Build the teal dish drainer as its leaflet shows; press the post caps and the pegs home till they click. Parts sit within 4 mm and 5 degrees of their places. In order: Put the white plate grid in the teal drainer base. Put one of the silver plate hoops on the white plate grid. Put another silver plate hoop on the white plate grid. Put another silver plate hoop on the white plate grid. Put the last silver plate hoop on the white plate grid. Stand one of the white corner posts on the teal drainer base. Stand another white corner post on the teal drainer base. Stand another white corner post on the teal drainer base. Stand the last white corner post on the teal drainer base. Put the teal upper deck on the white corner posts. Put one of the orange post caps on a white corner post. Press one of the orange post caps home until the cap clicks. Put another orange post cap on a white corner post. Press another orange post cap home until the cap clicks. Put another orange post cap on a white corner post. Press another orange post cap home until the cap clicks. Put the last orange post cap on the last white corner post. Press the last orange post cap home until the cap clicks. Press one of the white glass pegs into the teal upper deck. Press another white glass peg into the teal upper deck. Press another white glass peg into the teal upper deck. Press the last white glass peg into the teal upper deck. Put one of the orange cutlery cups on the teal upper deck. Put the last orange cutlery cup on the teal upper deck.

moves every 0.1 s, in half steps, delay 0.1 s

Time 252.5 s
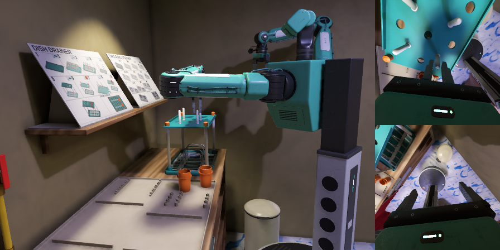C511 R612508658500600500575500566110e704438666 L513550610500600500600500498022e486509522

L497458484
L492478471500498500506
L485512448
L478540431500498500515e507514425
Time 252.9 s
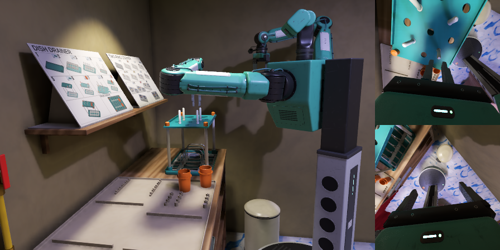C511 R612508658500600500575500566110e704438666 L512542607500600500600500499028e486506519

L474562420
L475570417498498500515
L477574419498496500500
L480576422500496500515
